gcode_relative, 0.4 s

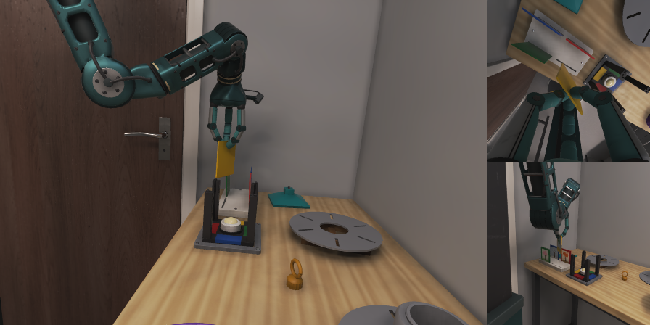R 461 93 188, 0 0 -100, -30 -95 0, 0, tips 0 -6 151, 9 5 152, -6 3 151. Base. Camera 302 -603 275, 29 94 -19, 96 -28 7

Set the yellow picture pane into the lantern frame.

G91 G1 X1.3 Y-63.7 Z32.0 A0.3 B-0.1 C-42.0 S18.5
